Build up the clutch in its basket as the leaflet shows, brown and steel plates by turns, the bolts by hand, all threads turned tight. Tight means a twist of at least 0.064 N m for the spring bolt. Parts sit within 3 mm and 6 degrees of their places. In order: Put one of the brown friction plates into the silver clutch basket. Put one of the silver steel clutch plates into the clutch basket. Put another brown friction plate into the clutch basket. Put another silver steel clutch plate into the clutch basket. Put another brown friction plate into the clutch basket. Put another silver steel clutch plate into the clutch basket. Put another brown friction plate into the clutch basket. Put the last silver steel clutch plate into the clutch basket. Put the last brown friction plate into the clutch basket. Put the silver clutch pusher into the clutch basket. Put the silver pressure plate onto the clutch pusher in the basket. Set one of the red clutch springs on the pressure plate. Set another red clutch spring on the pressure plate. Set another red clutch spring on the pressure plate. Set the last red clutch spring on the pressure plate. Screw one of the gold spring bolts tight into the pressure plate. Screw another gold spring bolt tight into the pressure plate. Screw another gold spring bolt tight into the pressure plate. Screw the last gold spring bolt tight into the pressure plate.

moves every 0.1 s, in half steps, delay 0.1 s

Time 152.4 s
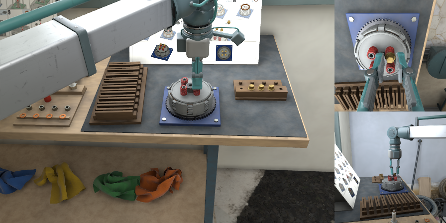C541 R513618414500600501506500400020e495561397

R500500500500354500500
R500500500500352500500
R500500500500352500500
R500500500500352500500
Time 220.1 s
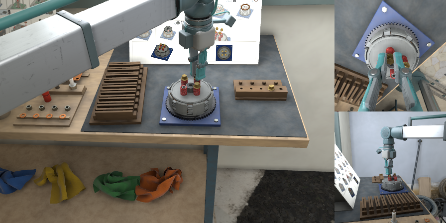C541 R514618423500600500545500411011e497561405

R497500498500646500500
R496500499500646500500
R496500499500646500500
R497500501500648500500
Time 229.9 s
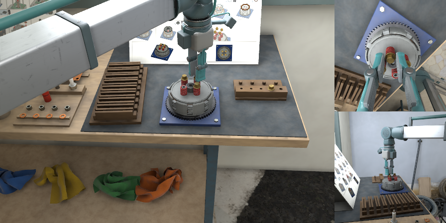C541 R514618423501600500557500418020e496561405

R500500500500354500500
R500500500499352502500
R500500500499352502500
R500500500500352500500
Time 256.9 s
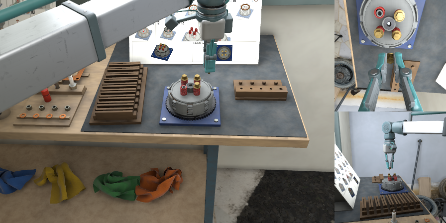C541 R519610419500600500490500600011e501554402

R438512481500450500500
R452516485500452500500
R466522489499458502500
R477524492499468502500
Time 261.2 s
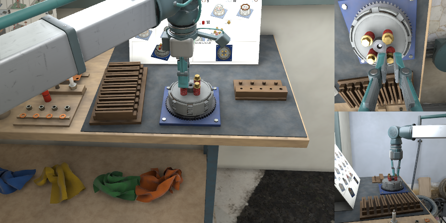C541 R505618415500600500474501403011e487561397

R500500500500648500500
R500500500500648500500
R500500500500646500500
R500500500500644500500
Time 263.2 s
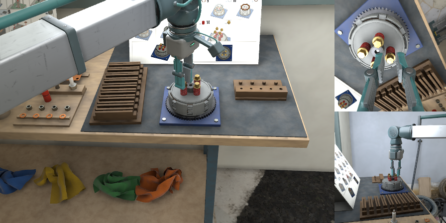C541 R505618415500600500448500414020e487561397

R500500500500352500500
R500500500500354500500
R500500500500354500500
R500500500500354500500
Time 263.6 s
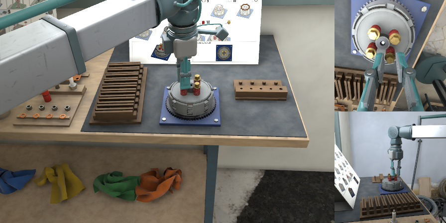C541 R505618415500600500529500404020e488561397

R500500500500352500500
R500500500500352500500
R500500500500352500500
R500500500502354501500
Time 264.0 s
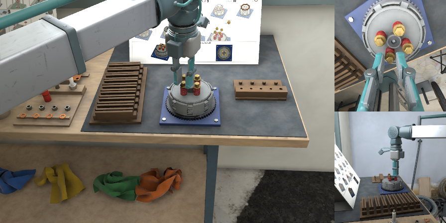C541 R505618415500600500591500458020e488561397

R500500500502354501500
R500500500500354500500
R500500500500352500500
R500500500500352500500
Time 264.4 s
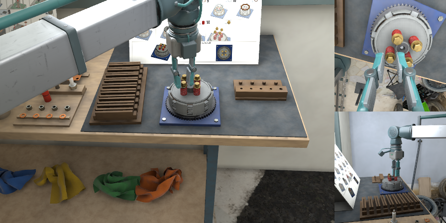C541 R505618415499600500592501538020e488561397

R500500500500352500500
R500500500500356500500
R500500500501376498500
R500500500502400501500
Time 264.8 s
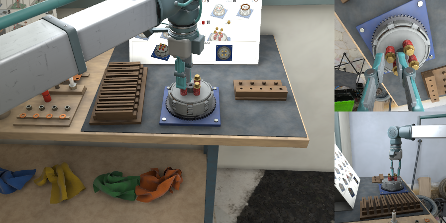C541 R505618415499600499533501594020e488561397

R500500500502438501500
R500500500500468500500
hold
R500500500500498500480
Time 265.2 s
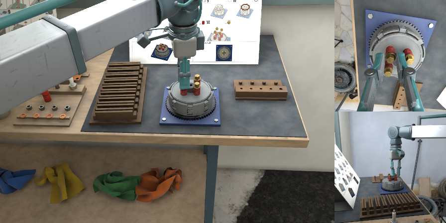C541 R505618415499600500489500599020e488561397

hold
hold
hold
hold
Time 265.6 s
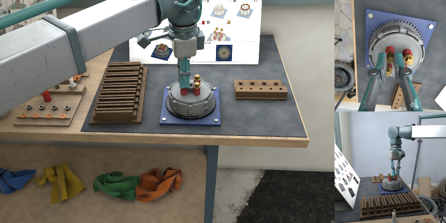C541 R505618415499600500488500599012e488561397

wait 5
R499498497
hold
hold
R499498497498546499500
R499500497498594499500
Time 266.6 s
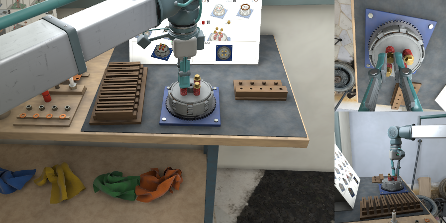C541 R505618415499600500488500599011e488561397

R499500497498632499500
R499500497498644499500
R499500497497646501500
R499500497497648501500
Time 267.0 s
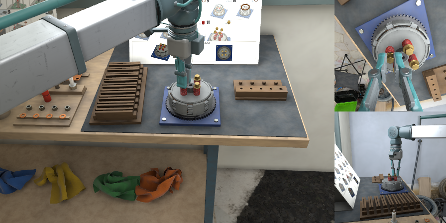C541 R505618415500600500555500584011e488561397

R499500497497648501500
R499500497497648501500
R499500497497648501500
R499500497497650501500
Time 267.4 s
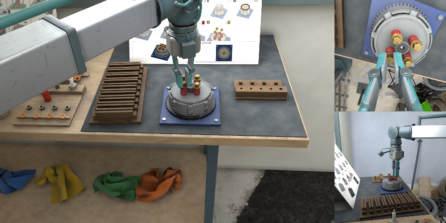C541 R505618415499600500599501516011e488561397

R499500497498650499500
R499500497498648499500
R499500497498648499500
R499498497499648502500
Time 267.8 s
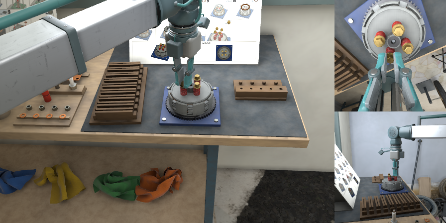C541 R505618415499600500578501437011e488561397

R499500497499648502500
R499500497499648502500
R499500497497648501500
R499500497497650501500
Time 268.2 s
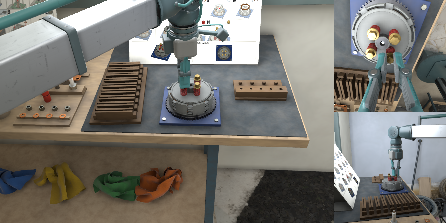C541 R505618415499600501506501400011e488561397

R499500497497650501500
R499500497497648501500
R499500497497648501500
R499500497497648501500
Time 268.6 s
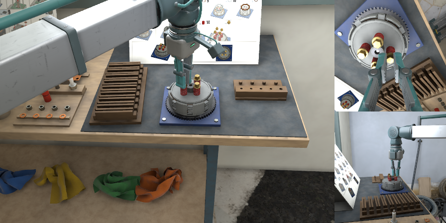C541 R505618415499600501430500429011e488561397

R499500497498648499500
R499500497498644499500
R499500497498626499500
R499500497497602501510
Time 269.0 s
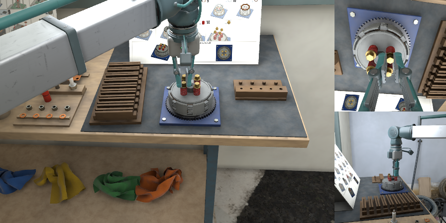C541 R505618415500600501400500503011e488561397

R499500497497564501509
R499498497499534502500
hold
R500500500500504500500
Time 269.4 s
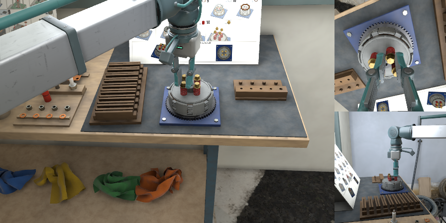C541 R505618415499600500408499539020e488561397

hold
R500500500500492500500
R500500500500454500500
R500500500500408500500
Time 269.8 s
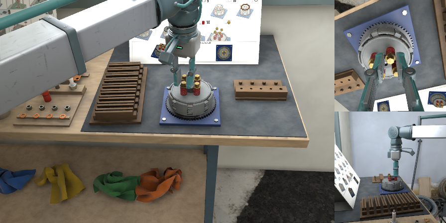C541 R505618415499600500407499538020e488561397

R500500500501372498500
R500500500500358500500
R500500500502354501500
R500500500502354501500
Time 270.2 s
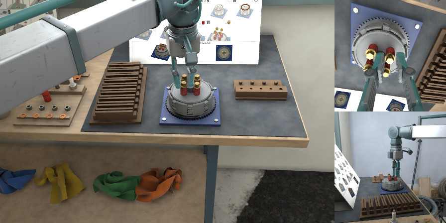C541 R505618415500600500404500470020e488561397

R500500500502354501500
R500500500502354501500
R500500500500352500500
R500500500500352500500
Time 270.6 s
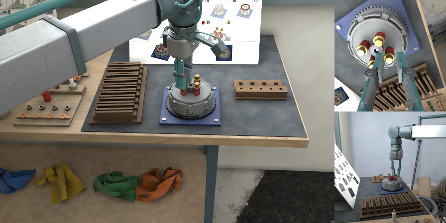C541 R505618415499600500457500410020e488561397

R500500500501352498500
R500500500502354501500
R500500500502354501500
R500500500502354501500
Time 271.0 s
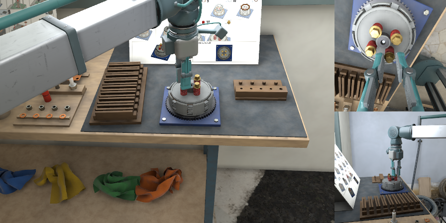C541 R505618415499600500539500408020e488561397

R500500500500352500500
R500500500500352500500
R500500500500352500500
R500500500502354501500
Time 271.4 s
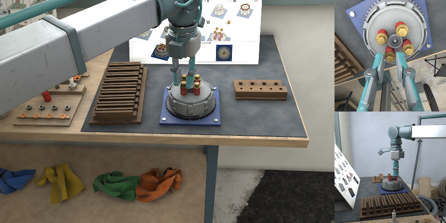C541 R505618415499600499594501467020e488561397

R500500500502354501500
R500500500502354501500
R500500500503352499500
R500500500503352499500
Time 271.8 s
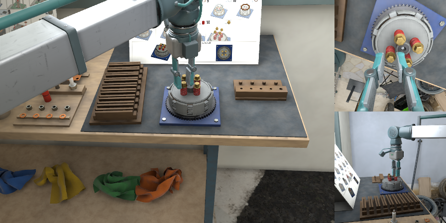C541 R505618415499600499588501548020e488561397

R500500500501352498500
R500500500500356500500
R500500500500376500500
R500500500500400500500
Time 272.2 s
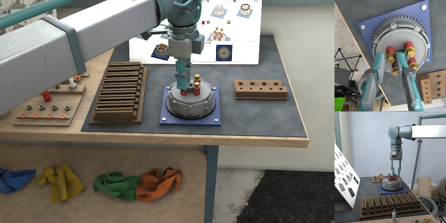C541 R505618415500600500524501597020e488561397

R500500500500438500500
hold
hold
R500500500500498500480
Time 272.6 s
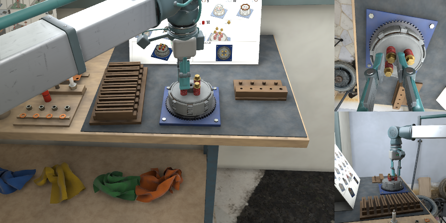C541 R505618415500600499488501599020e488561397

hold
hold
hold
hold
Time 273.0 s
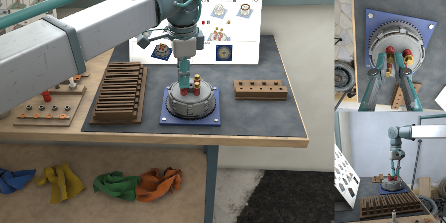C541 R505618415500600500488500599012e488561397

hold
hold
hold
R501500498500546500500
R501500498500594500500
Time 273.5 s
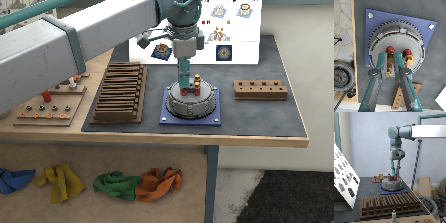C541 R505618415500600500488500599011e488561397

R501500498500632500500
R501500498500644500500
R501500498498648499500
R499500497498648499500
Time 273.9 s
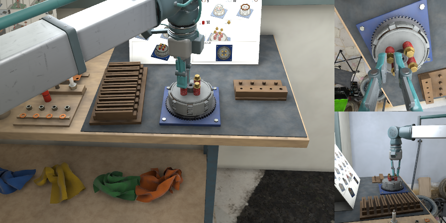C541 R505618415499600500546500589011e488561397

R499500497498648499500
R499500497498648499500
R499500497500650500500
R499500497500650500500
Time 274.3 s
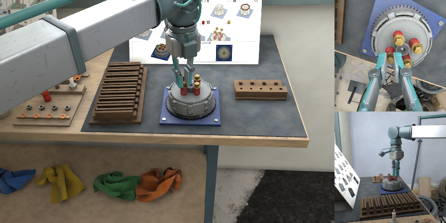C541 R505618415500600500596500526011e488561397

R499500497500650500500
R499500497497648501500
R499500497497648501500
R499500497499648502500
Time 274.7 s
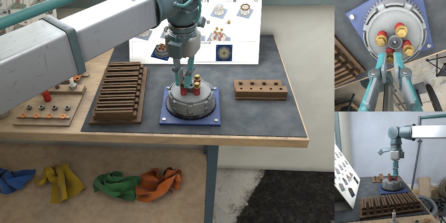C541 R505618415500600500584500446011e487561397

R499500497500648500500
R499500497500648500500
R499500497498648499500
R499500497500650500500
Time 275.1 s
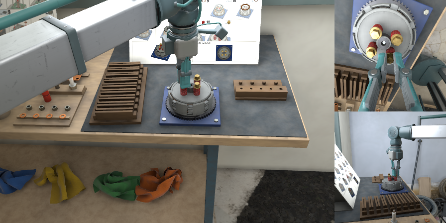C541 R505618415500600500516500401011e488561397

R499500497500650500500
R499500497500650500500
R499500497499648502500
R499500497499648502500
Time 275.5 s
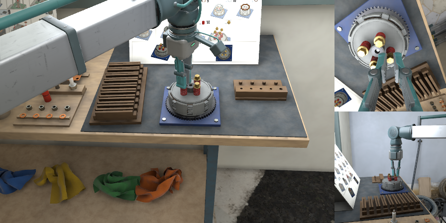C541 R505618415500600500437500422011e488561397

R499500497497648501500
R499500497498646499500
R499500497498628499500
R499500497500602500510
